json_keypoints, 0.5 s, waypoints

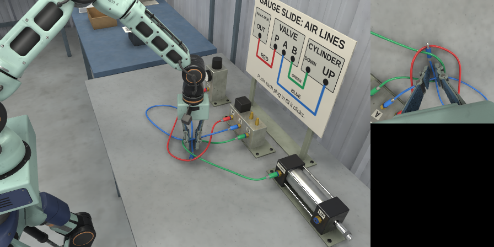R 562 47 33, 0 0 -100, -94 35 0, 17. Base. Camera 255 -661 760, 29 71 -64, 93 -37 0
{"arm": {"points": [562.2, 46.5, 153.4, 579.5, 40.2, 33.4, 544.9, 53.2, 33.4]}, "base": [0.0, 0.0, 0.000]}

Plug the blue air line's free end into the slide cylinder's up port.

{"arm": {"points": [561.1, 46.7, 147.2, 570.8, 43.4, 27.2, 552.1, 50.5, 27.2]}, "base": [-0.1, 0.0, 0.000]}
